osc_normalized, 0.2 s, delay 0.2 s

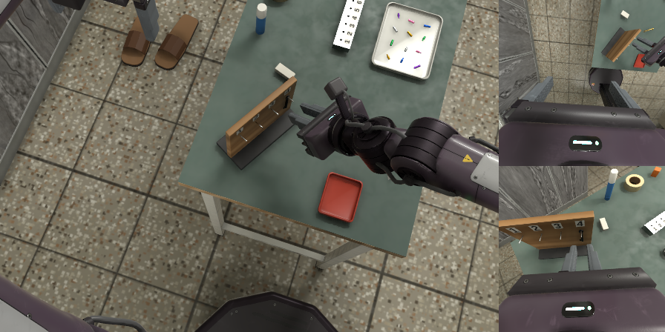R 542 151 98, 35 60 -72, 86 -51 0, 19. L 457 412 411, 0 0 -100, 0 -100 0, 110. Camera 192 151 925, 26 7 -96, 31 -95 2

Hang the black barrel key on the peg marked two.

[0.034, 0.051, -0.045, 0.001, -0.005, 0.008, 0.65, 0.000, 0.000, 0.000, 0.000, 0.000, 0.000, -1.00]
